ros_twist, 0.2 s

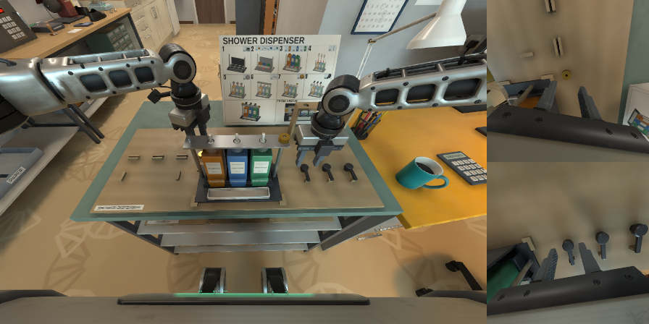R 412 -189 56, 0 1 -100, 2 -100 -1, 42. L 476 135 88, 0 0 -100, 94 -35 0, 41. Base. Head 0 52. Camera 115 0 435, 62 0 -79, 0 -100 0

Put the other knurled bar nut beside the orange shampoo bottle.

right_twist: {linear: {x: 0.000, y: 0.000, z: 0.000}, angular: {x: 0.00, y: 0.00, z: 0.00}}
right_gripper: {position: 0.042}
left_twist: {linear: {x: -0.003, y: 0.020, z: -0.124}, angular: {x: 0.00, y: -0.03, z: 0.44}}
left_gripper: {position: 0.041}
cmd_vel: {linear: {x: 0.000, y: 0.000}, angular: {z: 0.00}}
head: {pan: 0.00, tilt: 0.00}
